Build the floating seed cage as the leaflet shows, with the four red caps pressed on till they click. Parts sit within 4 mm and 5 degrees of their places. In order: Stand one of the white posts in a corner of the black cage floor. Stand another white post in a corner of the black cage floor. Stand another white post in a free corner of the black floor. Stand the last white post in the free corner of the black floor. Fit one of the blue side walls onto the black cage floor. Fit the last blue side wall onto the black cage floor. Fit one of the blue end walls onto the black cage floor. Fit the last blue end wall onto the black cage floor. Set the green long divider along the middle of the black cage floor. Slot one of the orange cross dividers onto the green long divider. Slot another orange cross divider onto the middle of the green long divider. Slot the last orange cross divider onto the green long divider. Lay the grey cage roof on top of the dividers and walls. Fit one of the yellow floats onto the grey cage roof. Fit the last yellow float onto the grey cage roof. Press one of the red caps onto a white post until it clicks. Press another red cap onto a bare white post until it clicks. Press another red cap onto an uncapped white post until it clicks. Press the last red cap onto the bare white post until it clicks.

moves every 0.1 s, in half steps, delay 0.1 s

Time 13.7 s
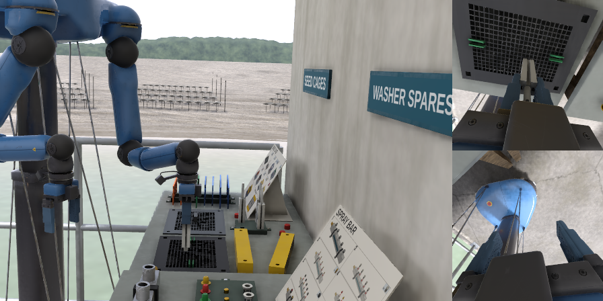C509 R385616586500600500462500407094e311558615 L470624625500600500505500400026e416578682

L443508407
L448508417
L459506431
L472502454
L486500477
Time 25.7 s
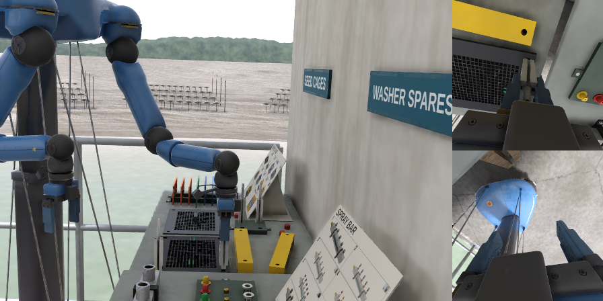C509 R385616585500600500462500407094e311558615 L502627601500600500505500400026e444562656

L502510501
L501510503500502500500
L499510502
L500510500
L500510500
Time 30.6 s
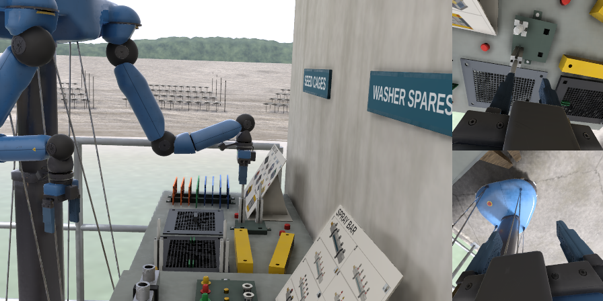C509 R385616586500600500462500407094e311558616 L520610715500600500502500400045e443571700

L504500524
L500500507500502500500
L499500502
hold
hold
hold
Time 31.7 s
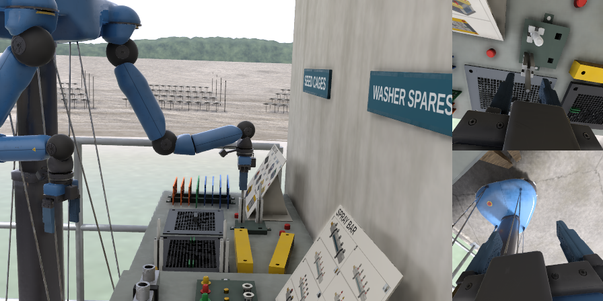C509 R385616585500600500462500407094e311558615 L520620720499600500501500400045e444570702

L501560498
L501540498
L500520500
L500508500
hold
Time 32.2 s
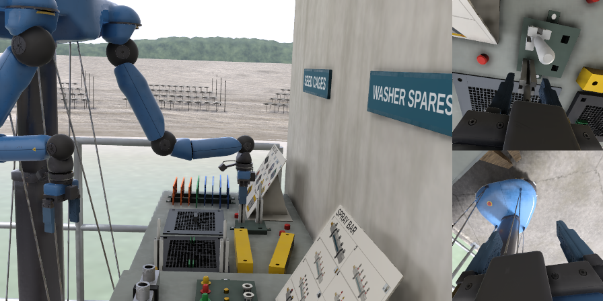C509 R385616586500600500462500407094e311558615 L520632720500600500501500400045e443571702

hold
L500498500500500500470
hold
hold
hold
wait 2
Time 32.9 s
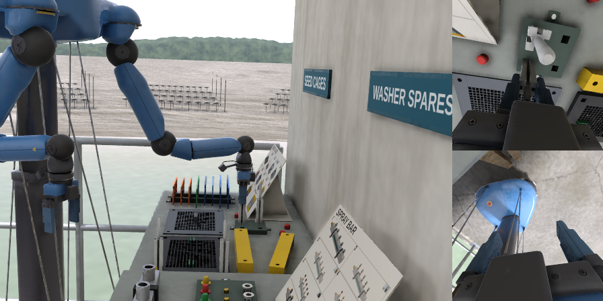C509 R385616585500600500462500407094e311558615 L520632720500600500501500400026e443571702

L500498500
L500490500
L500480500
L499468502
L500458500
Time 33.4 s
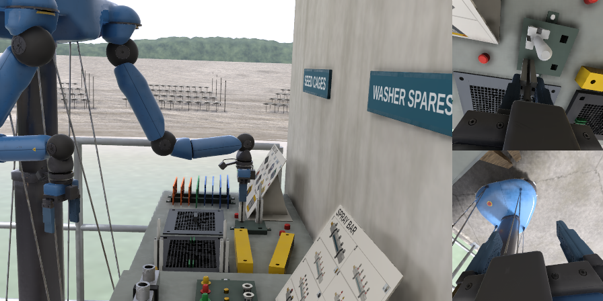C509 R385616586500600500462500407094e311558615 L520629720500600500501500400026e443571702

L500462500
L500474500
L500488500
L500496500
hold
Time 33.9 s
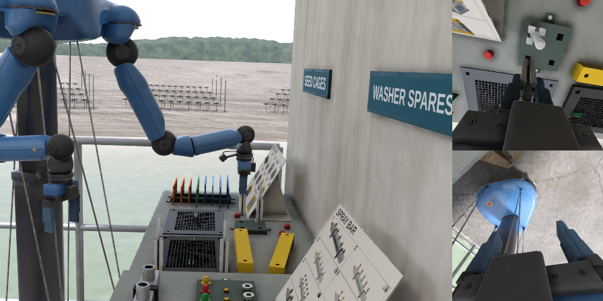C509 R385616585500600500462500407094e311558615 L520622720500600500501500400026e443571702

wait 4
L497498501
hold
hold
hold
L486500489
L468502475
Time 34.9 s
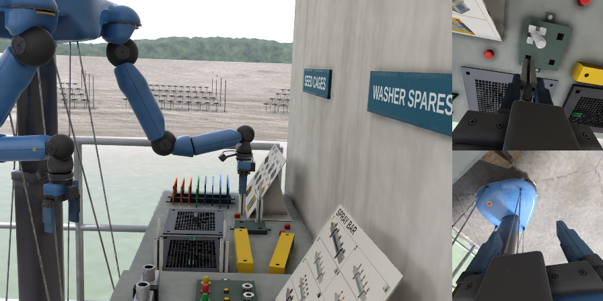C509 R385616586500600500462500407094e311558615 L520622720500600500501500400026e443571702

L443504459
L424504444500498500500
L412504437
L411504436500498500500
L412506434
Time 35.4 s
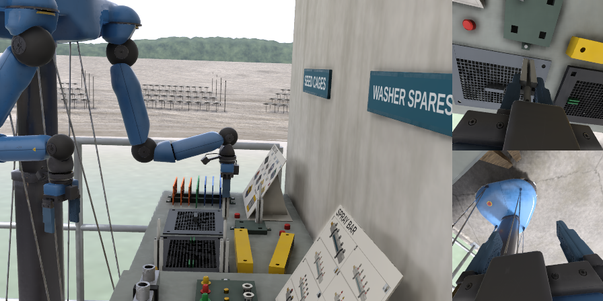C509 R385616585500600500462500407094e311558615 L501623706500600500502500400026e425577696

L412506434499498502500
L412506437
L411506436
L411506436
L411506436500498500500
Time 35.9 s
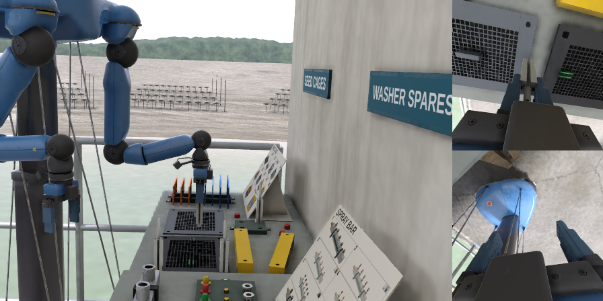C509 R385616585500600500462500407094e311558615 L476624688500600500504500400026e400579694

L412508434
L413508435
L424506444497500501500
L436506455
L460506470
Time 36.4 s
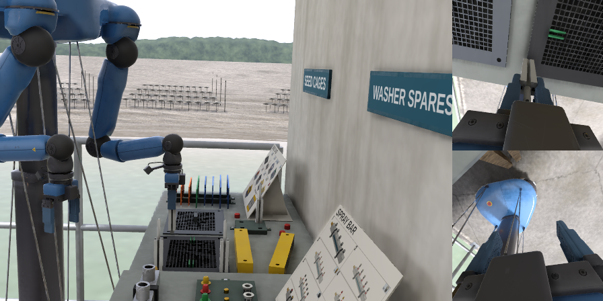C509 R385616585500600500462500407094e311558615 L453626672501600500504500400026e381575704

L480504483
hold
L499500497
hold
hold
hold
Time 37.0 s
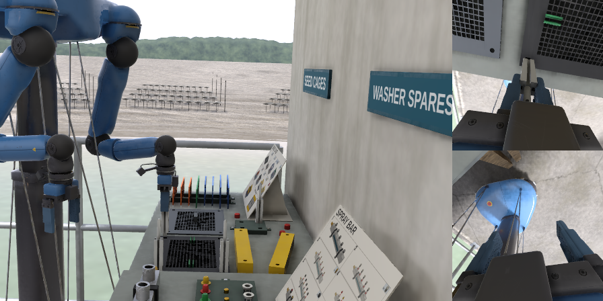C509 R385616585500600500462500407094e311558615 L449627669500600500505500400026e379574708

L500504500
L500508500
L500510500
L500512500
L500512500
L500510500
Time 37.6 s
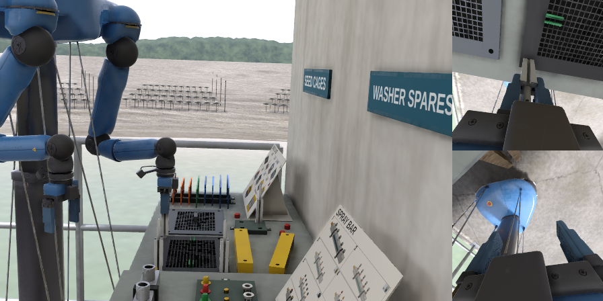C509 R385616585500600500462500407094e311558615 L449629669500600500505500400026e379574708

L500510500
L500510500
L500510500
hold
hold
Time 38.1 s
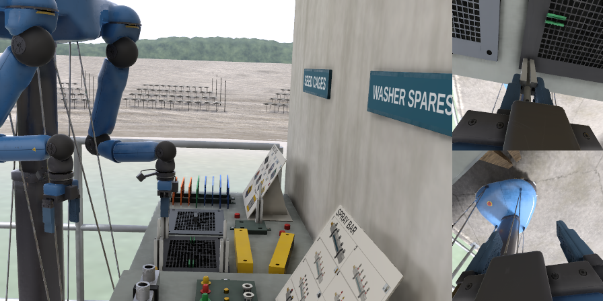C509 R385616585500600500462500407094e311558615 L449632669500600500505500400026e379574708

hold
L500500500500500500519
hold
hold
hold
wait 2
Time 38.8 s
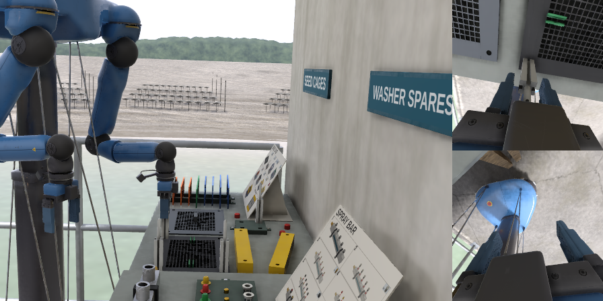C509 R385616585500600500462500407094e311558615 L449632669500600500505500400045e379574708

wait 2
L500484500
L502468501
L512454500
L529446499
L558450509
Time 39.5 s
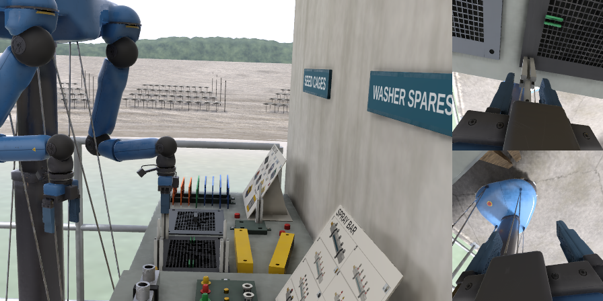C509 R385616586500600500462500407094e311558615 L450626669500600500505500400045e380575707

L581458521
L592470535500502500500
L592482545
L590488553
L588490556
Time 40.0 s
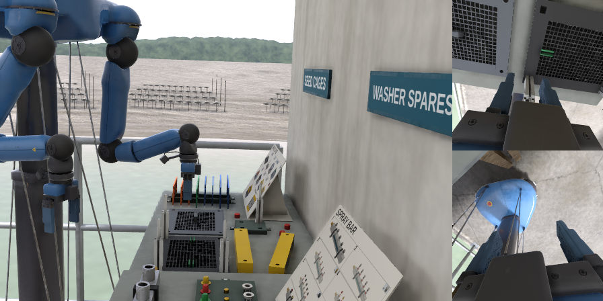C509 R385616585500600500462500407094e311558615 L471616676500600499504499400045e397579696

L587490558
L587490558503502499500
L587490558
L585490557
L585490557
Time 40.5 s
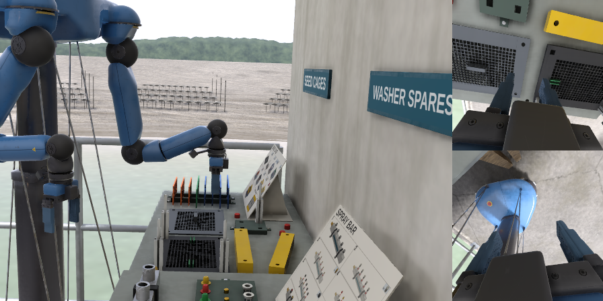C509 R385616585500600500462500407094e311558616 L495613691500600500503500400045e419578693

L587490558
L585490559
L584490558
L584492558500502500500
L584494558
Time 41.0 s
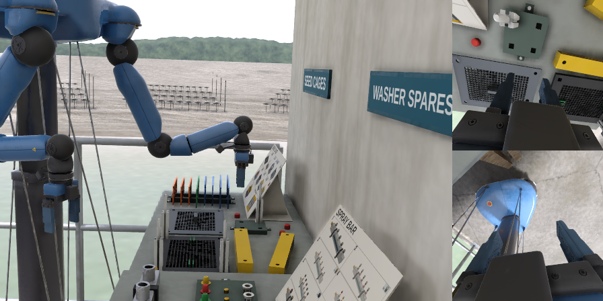C509 R385616586500600500462500407094e311558616 L519611708500600500503500400045e443571698

L572496551
L556498538
L535498523
L517498511
L507500504
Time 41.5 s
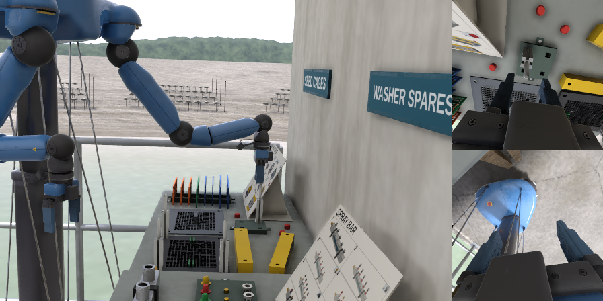C509 R385616586500600500462500407094e311558616 L537610720499600499502499400045e459561704

L502498501501500498500
hold
hold
L500516500
L500534500
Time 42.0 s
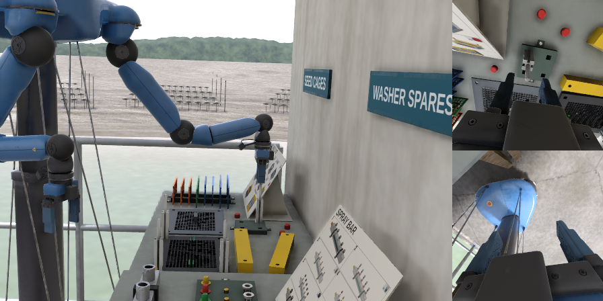C509 R385616585500600500462500407094e311558615 L538610720500600500502500400045e460560704

L500558500500502500500
L498574499
L498574499
L500562500
L500540500
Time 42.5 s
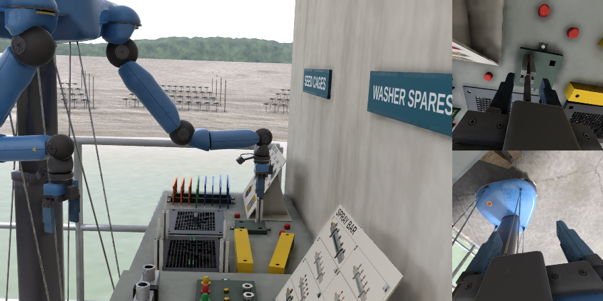C509 R385616585500600500462500407094e311558615 L538626720499600500501500400045e460561704

L500520500
hold
L500500500
L500500500500500500470
hold
hold
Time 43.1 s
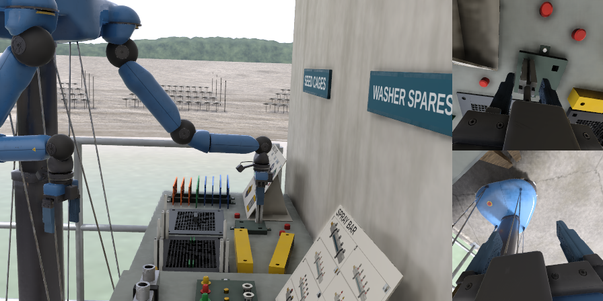C509 R385616585500600500462500407094e311558615 L538632720500600500501500400045e461560705

hold
hold
hold
L497498501
L498490499
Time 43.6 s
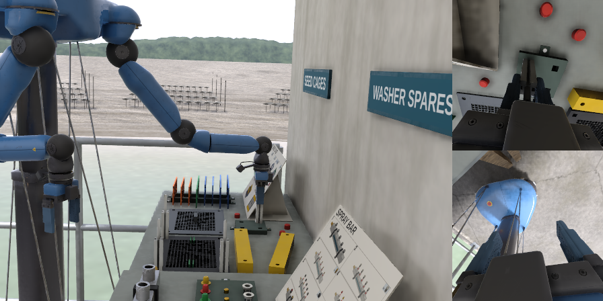C509 R385616585500600500462500407094e311558615 L538632720500600500501500400026e461560705

L500480500
L500466500
L500456500
L500462500
L500474500
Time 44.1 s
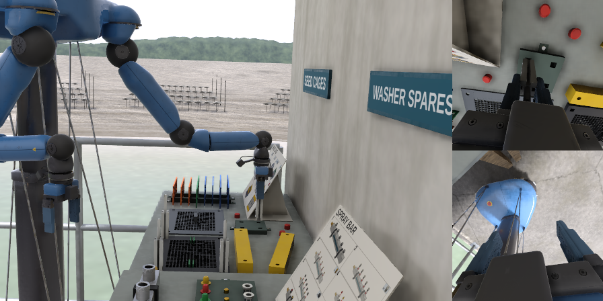C509 R385616586500600500462500407094e311558615 L538625720500600500501500400026e459561704

L500488500
hold
hold
L492498490
L479496477
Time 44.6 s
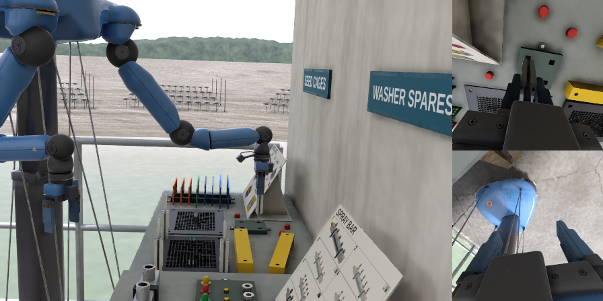C509 R385616586500600500462500407094e311558615 L538622720500600500501500400026e459561704

L460494458
L447490442
L437490431
L435492427
L435492427
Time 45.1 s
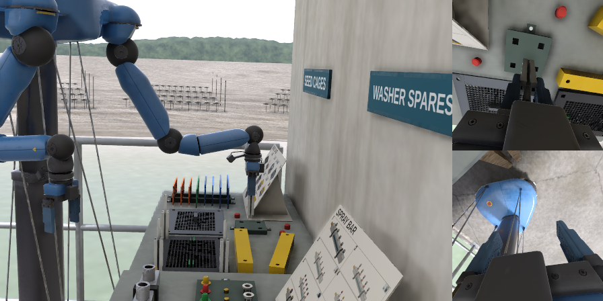C509 R385616586500600500462500407094e311558615 L526620708500600500501500400026e447569698

L436494426
L438500427499498502500
L439506425500496500500
L444516424500496500500
L451526424
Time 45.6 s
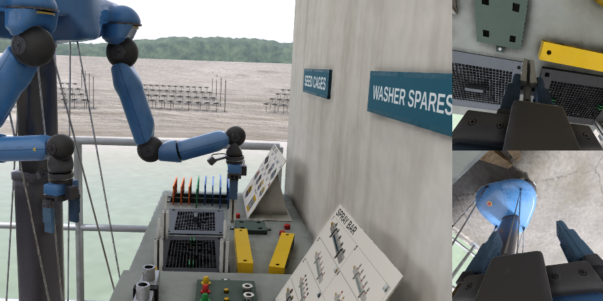C509 R385616586500600500462500407094e311558615 L508619687500600501502501400026e430576692

L464530437497498501500
L476528452
L486520470
L494510484500500500500
hold
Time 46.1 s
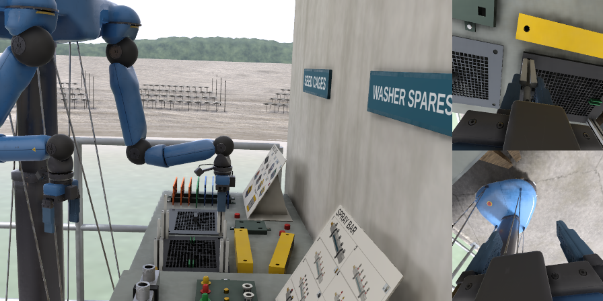C509 R385616585500600500462500407094e311558615 L499626672500600500504500400026e422578690

L498500499
hold
hold
hold
L502504501
L502508501
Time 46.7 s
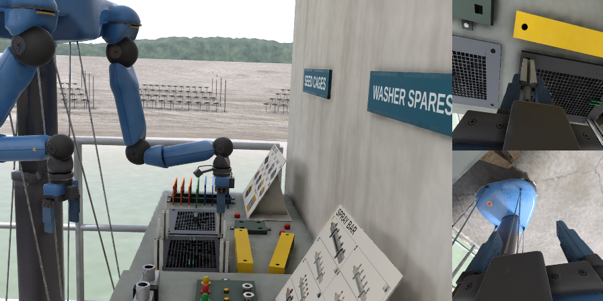C509 R385616585500600500462500407094e311558615 L499627671500600500504500400026e422578690

L500510500
L500510500
L500510500
L500510500
L497512501
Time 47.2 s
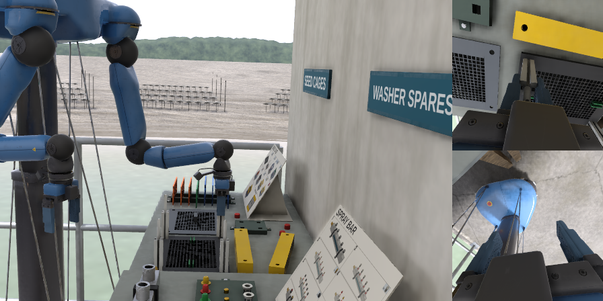C509 R385616585500600500462500407094e311558615 L499630671500600500504500400026e421578690

L499512502
L500508500
L500504500
hold
hold
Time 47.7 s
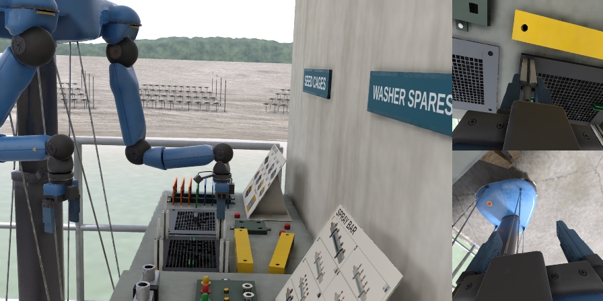C509 R385616585500600500462500407094e311558615 L499632671500600500504500400026e421578690

L500500500500500500519
hold
hold
hold
hold
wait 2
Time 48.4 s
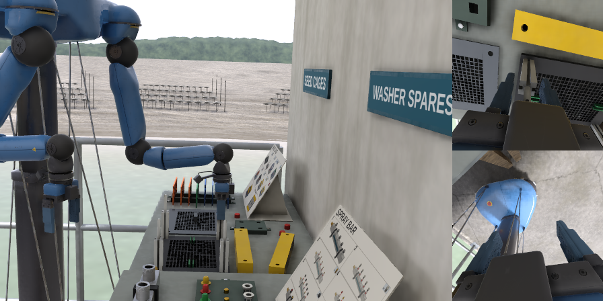C509 R385616585500600500462500407094e311558615 L499632671500600500504500400045e421578690

hold
hold
hold
L500484500
L497466501
L487454499500504500500
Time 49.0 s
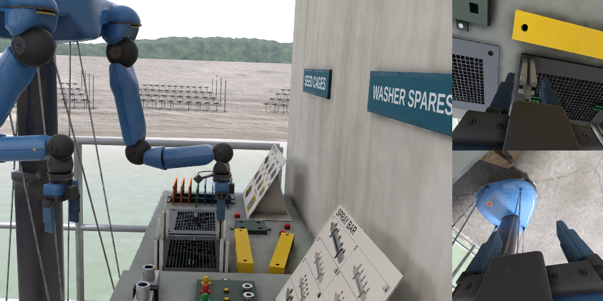C509 R385616585500600500462500407094e311558615 L499631671500600500504500400045e421578690

L468450501500510500500
L440458516500520500500
L417470537500530500500
L420482563500536500500
L433492583502536501478
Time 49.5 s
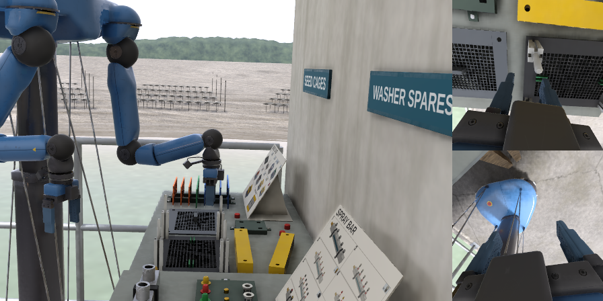C509 R385616585500600500462500407094e311558615 L487620675501600500489500401045e410579692

L446500596501534503500
L458502603501532503500
L468504605502530501500
L473504606503530499500
L475504610502528501500
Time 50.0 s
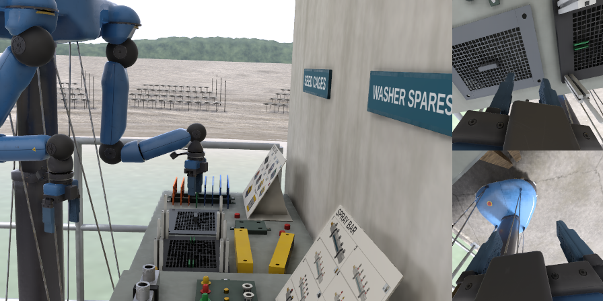C509 R385616586500600500462500407094e311558616 L473619701500600499459499409044e396579692

L477504611502528501500
L479504610503528499500
L481502611503526499500
L483502612502524501500
L483500612502524501500
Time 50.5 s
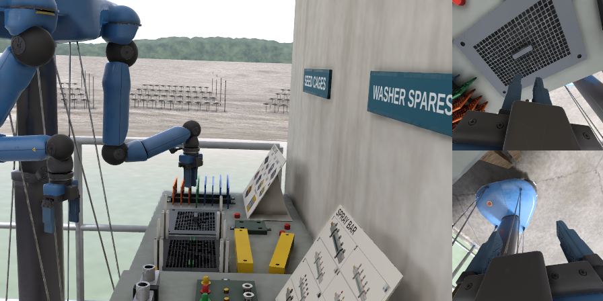C509 R385616585500600500462500407094e311558616 L467619731500600499436500423023e401579690

L483498612502524501500
L481496611502524501500
L480496613502526501500
L480500613501526498500
L479506610501528498500
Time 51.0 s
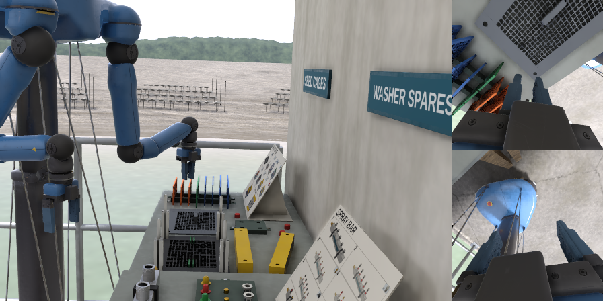C509 R385616585500600500462500407094e311558616 L462619761500600499420499440023e412579702

L479510610502532501500
L481514611502532501500
L482514610502532501500
L482512598502530501500
L486510581503524499500
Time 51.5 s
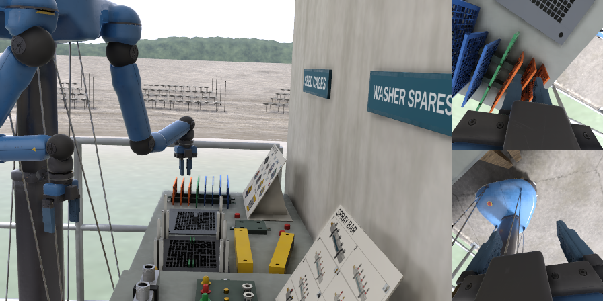C509 R385616586500600500462500407094e311558616 L457622791500600499406500466023e420574721

L493506552503516499500
L495502526502508501500
L498500511500504500500
hold
hold
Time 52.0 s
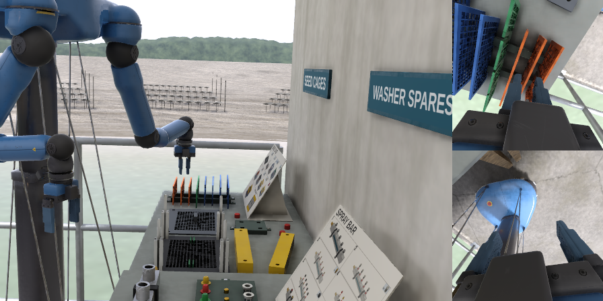C509 R385616586500600500462500407094e311558615 L455624804500600499402500479023e422569731

hold
hold
B499504498
B497511494
B496518489
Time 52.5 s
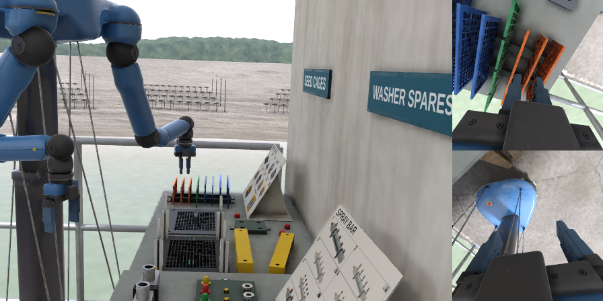C509 R384616586500600500462500407094e311558616 L455623804500600500402500479023e423569732

B496525485
B495531482
B494536480
B494539478
B494541477
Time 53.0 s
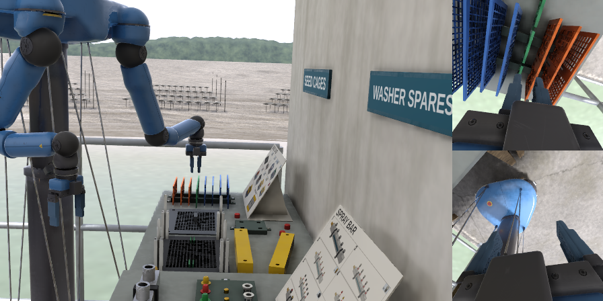C509 R384616602500600500456500410094e312558634 L469624815500600500401500486023e430569743

B493541476
B493540476
B494537478
B495533480
B495529483
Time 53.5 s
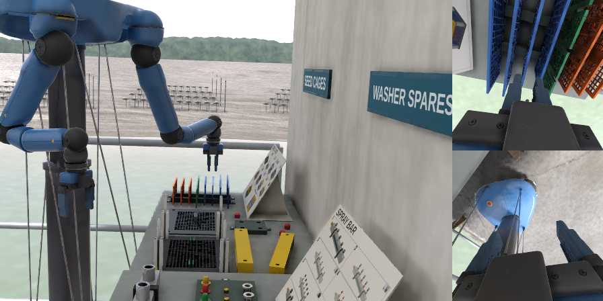C509 R385616622500600500448500414094e316558661 L489624827500600499400500495023e444569758

B496523487
B497516491
B498508495
hold
hold
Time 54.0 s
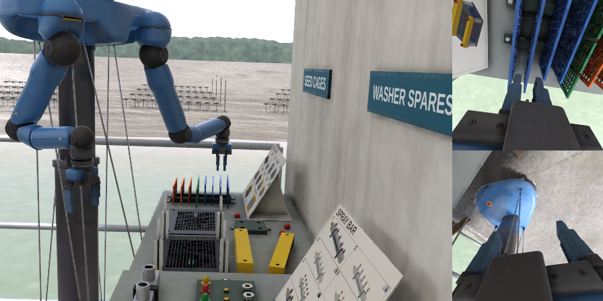C509 R386616631500600500445500416094e319558674 L498624831500600499400500498023e451569766

hold
hold
hold
hold
L501512491
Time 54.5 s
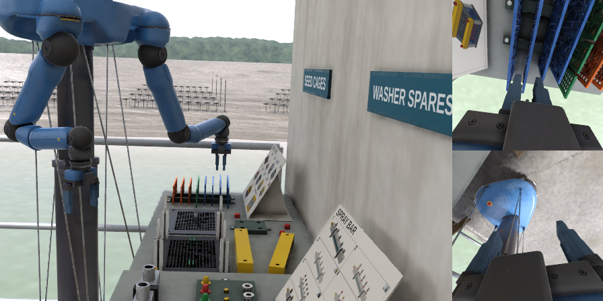C509 R386616630500600500445500416094e319558674 L497623831500600500400500498023e451569766

L501522479
L503538462
L502552449
L502558444
L502556449
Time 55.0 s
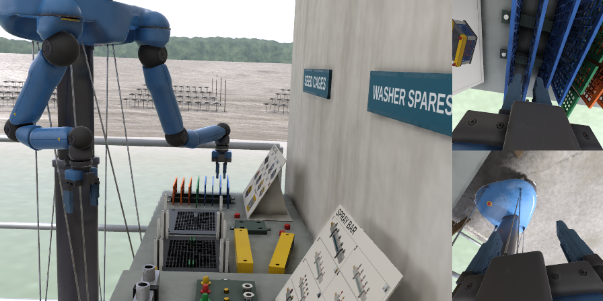C509 R386616630500600500445500416094e319558674 L498633822500600500400500498023e449572760

L502550456
L500542462
L500526474
L500514486
hold
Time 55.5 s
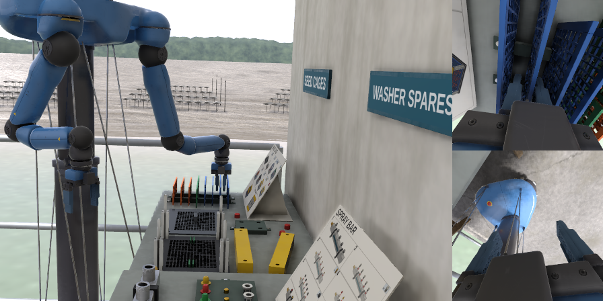C509 R386616630500600500445500416094e319558674 L498645812500600500400500498023e445575753

hold
L500500500
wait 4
L501498498
hold
hold
hold
L497500498500500500478
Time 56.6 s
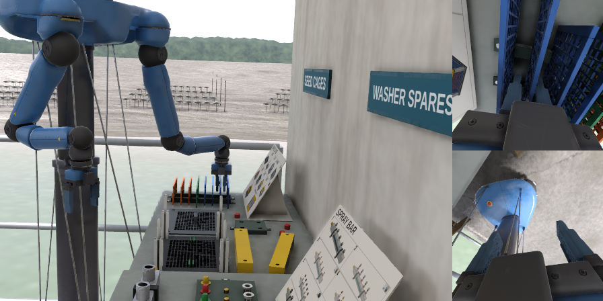C509 R386616630500600500445500416094e319558674 L498645811500600500400500498023e445575752

L495498497
L497486498
L498470499
L500450500
L500436500
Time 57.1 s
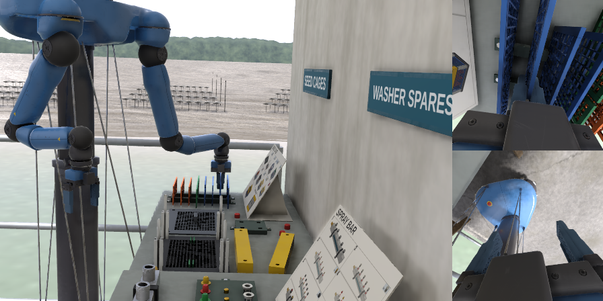C509 R386616630500600500445500416094e319558674 L497640811500600500400500498009e444576751

L500444500
L500464500
L500482500
hold
hold
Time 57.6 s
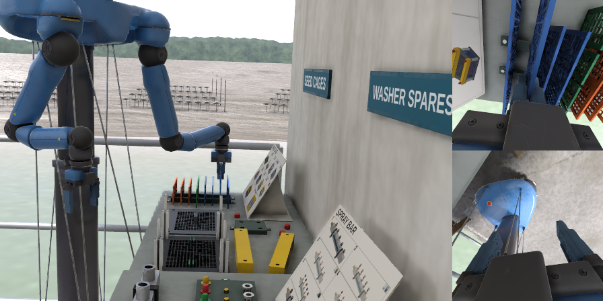C509 R386616630500600500445500416094e319558674 L497630811500600500400500498009e444576751

hold
hold
L499496483
L499494461
L499490431500502500500
L500484407
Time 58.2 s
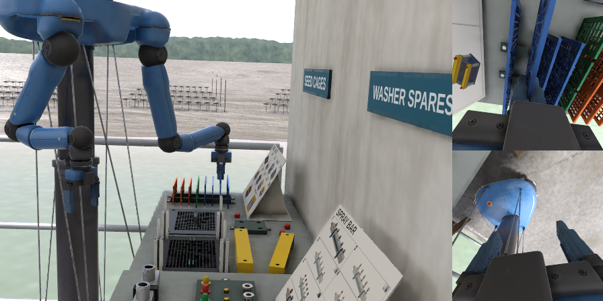C509 R386616631500600500445500416094e319558674 L497629805500600500400500499009e443576749

L499482395500502500500
L499480390
L499480390
L496482391
L495482392
